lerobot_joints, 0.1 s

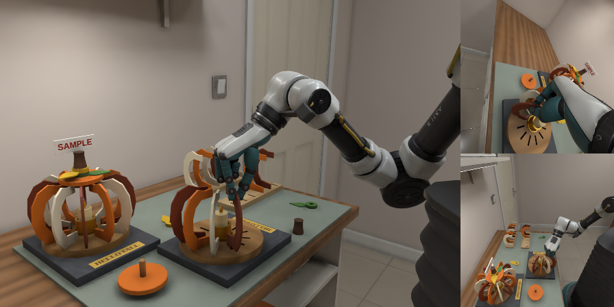R joints 5 30 133 34 -91 7, 419 -266 173, 5 1 -100, 96 29 5, 0, tips 15 36 125, 17 52 126, 6 44 66, -10 42 58, -22 41 53. Torso joints 449. Base. Camera 429 388 422, 0 -97 -25, -100 0 1
{"j1.pos": 4.5, "j2.pos": 29.6, "j3.pos": 133.4, "j4.pos": 33.9, "j5.pos": -91.0, "j6.pos": 7.0, "grip.pos": 0, "thumb_x.pos": 15.4, "thumb_y.pos": 36.4, "thumb_z.pos": 124.9, "index_x.pos": 16.5, "index_y.pos": 51.8, "index_z.pos": 125.6, "middle_x.pos": 6.4, "middle_y.pos": 44.2, "middle_z.pos": 65.5, "ring_x.pos": -9.7, "ring_y.pos": 41.8, "ring_z.pos": 58.0, "little_x.pos": -21.7, "little_y.pos": 41.2, "little_z.pos": 53.1, "t1.pos": 449.5, "forward.pos": 0.0, "left.pos": 0.0, "turn_left.pos": 0.0}

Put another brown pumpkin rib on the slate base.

{"j1.pos": 4.2, "j2.pos": 29.5, "j3.pos": 133.1, "j4.pos": 33.7, "j5.pos": -90.5, "j6.pos": 6.7, "grip.pos": 0, "thumb_x.pos": 17.1, "thumb_y.pos": 46.1, "thumb_z.pos": 121.9, "index_x.pos": 17.3, "index_y.pos": 48.8, "index_z.pos": 123.6, "middle_x.pos": 6.4, "middle_y.pos": 44.2, "middle_z.pos": 65.5, "ring_x.pos": -9.8, "ring_y.pos": 41.5, "ring_z.pos": 58.2, "little_x.pos": -21.5, "little_y.pos": 41.3, "little_z.pos": 53.2, "t1.pos": 449.5, "forward.pos": -0.1, "left.pos": -0.1, "turn_left.pos": 0.0}
